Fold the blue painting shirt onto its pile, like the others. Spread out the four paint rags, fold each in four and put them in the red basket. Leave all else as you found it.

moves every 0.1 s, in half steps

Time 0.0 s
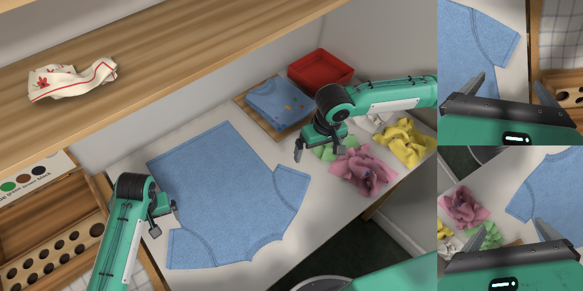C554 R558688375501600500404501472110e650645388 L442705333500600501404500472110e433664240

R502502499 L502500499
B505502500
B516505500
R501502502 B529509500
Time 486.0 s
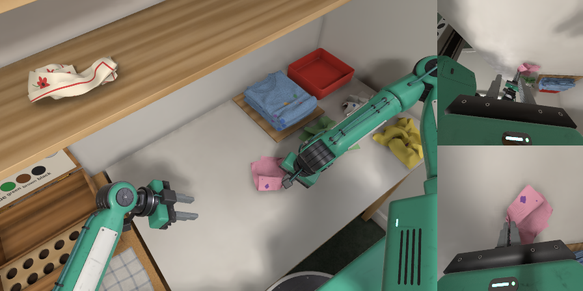C554 R541727375475595518423470556003e635648405 L471685334568571518475500597038e415657234

R515512490
R507504495
hold
R502502499
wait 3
R503502500 L504500499
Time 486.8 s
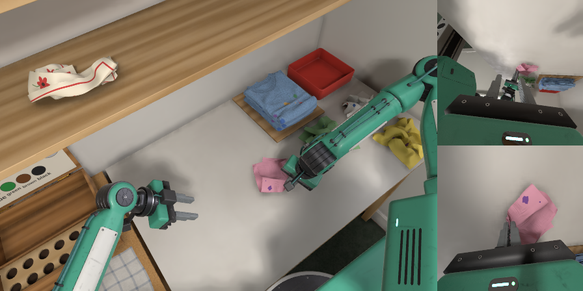C554 R543729373477596516422472556003e634648405 L471685334568571518475500597038e415657234

hold
hold
hold
R505502497499500498513 L502502499
R508500494498500497527
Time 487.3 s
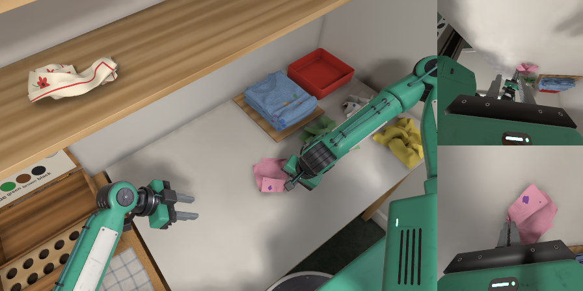C554 R543729373478596516422472556005e635648405 L471685334568571518475500597038e415657234

R511496492497500495500
R513490491497498495500
R507480493497498495500
R502470496495500493500
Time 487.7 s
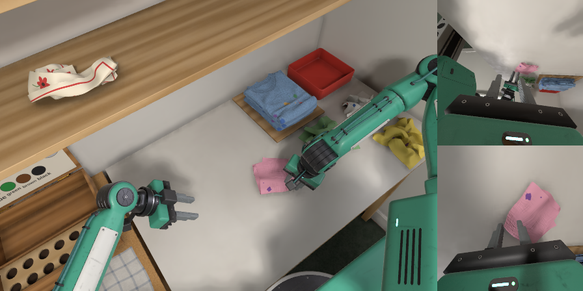C554 R545726372481597513421477556030e636646404 L471685334568571518475500597038e415657234

R498460501493500490500
R493454507492502489500
R489464515492506489500
R481478525492512489500
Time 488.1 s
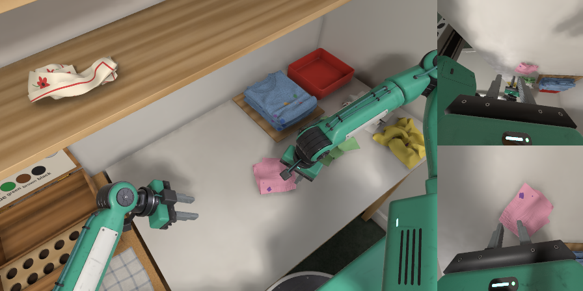C554 R544718373488599509420485558030e634641403 L471685334568571518475500597038e415657234

R473488541490514490500e473488500
R465490554491516491500
R461492562494516492500
R459496563494518492500
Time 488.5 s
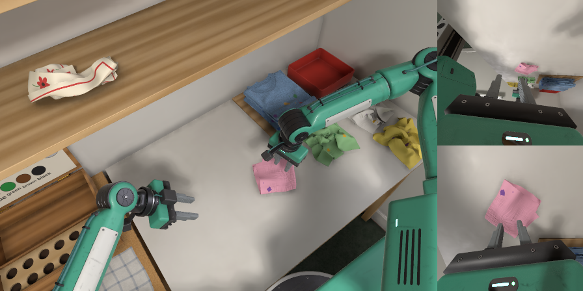C554 R536715385497600503427496568030e627640404 L471685334568571518475500597038e415657234

R461502559495518493500
R463508555496518498500
R469518549499518498500e468508503
R474526543500518500500e470508502
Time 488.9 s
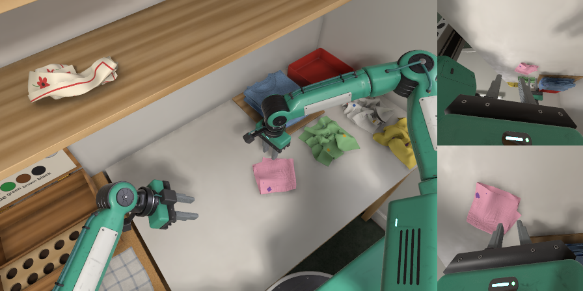C554 R528716397500600500437501578030e619642405 L471685335568571518475500597038e415657234

R480526534501514502500
R487522524501510502500
R496512512
R501504504
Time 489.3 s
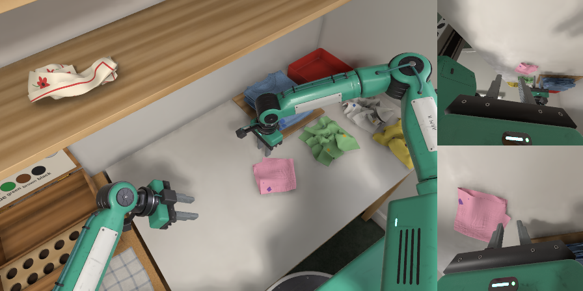C554 R525720402500600500443500582030e616644405 L471685335568571518475500597038e415657234

R502500499
hold
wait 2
R503508498500500500497
R504516495500500500496
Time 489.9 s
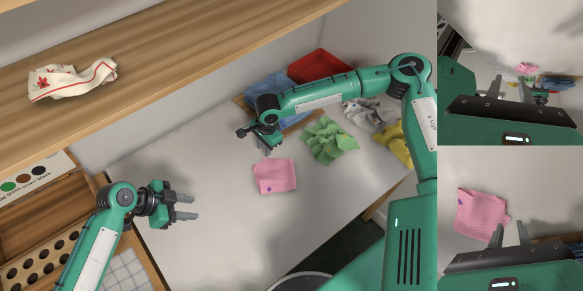C554 R525721402500600500443500582028e616645405 L471685334568571518475500597038e415657234

R503526493
R503534493
R504538495
R503536498
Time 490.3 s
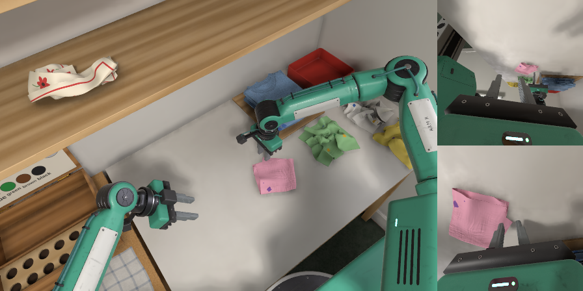C554 R525727401500600500443500582026e615648406 L471685334568571518475500597038e415657234

R502530499
R502522499500500500494
R503510498
R504504495500500500494
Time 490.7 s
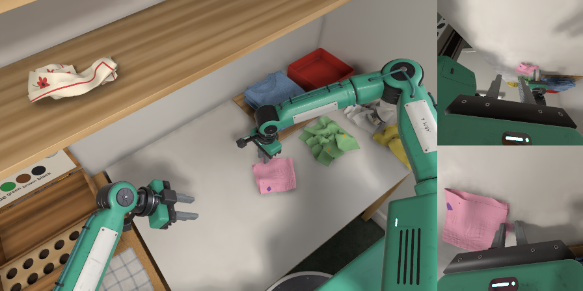C554 R525731401500600500443500582020e615650406 L471685334568571518475500597038e415657234

R505502494
R505502494500500500493
R507502493500500500493
R507500493501500502495e503488498
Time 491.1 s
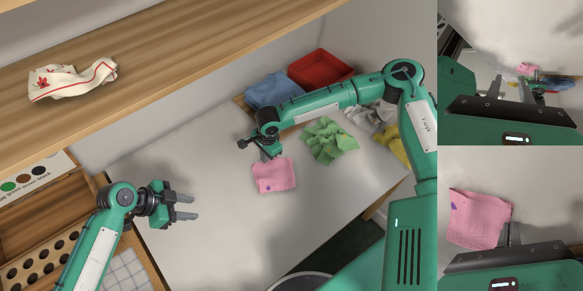C554 R526731400500600500443500582004e615650406 L471685334568571518475500597038e415657234

Re499492498
R503498498500500500500
hold
hold
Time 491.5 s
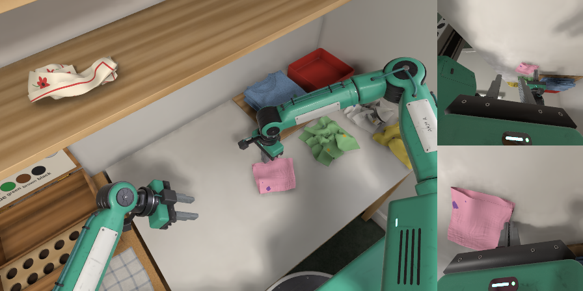C554 R526731399500600500443500582001e616649406 L471685334568571518475500597038e415657234

hold
R503488498 L506500501502498499500
R504474495 L510500503502498496500
R507458493 L514500502503498493500
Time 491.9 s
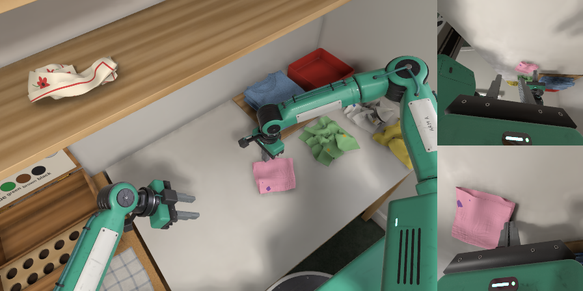C554 R526727399500600500443500582001e616648406 L472685335570569519474499597038e415657234

R509446489 L518500502503496490500
R512436486 L520500503503494490500
R514432485502498499500e512460489 L521500505503494490500
R516432484503492498500e511456487 L522500507505496489500
